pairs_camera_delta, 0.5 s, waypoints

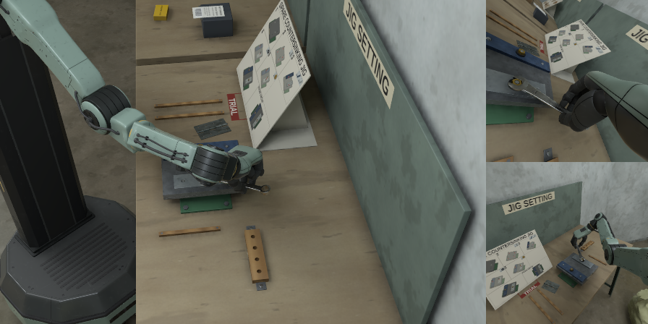R 6 56 1550, 19 64 75, 42 -74 53, 11, tips 19 41 148, 31 72 150, 8 71 150, -13 52 68. Base. Camera 1223, 0 -72 -70

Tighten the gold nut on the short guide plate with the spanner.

position x=-51 y=+40 z=-34 rotation rx=+1.5 ry=+24.5 rz=+22.0 grip=-11 thumb thumb_x=+2 thumb_y=+26 thumb_z=-10 index index_x=-2 index_y=-12 index_z=-4 middle middle_x=-1 middle_y=-14 middle_z=-6 ring ring_x=+0 ring_y=+0 ring_z=+0 | base forward=+0 left=+0 turn_left=+0.0
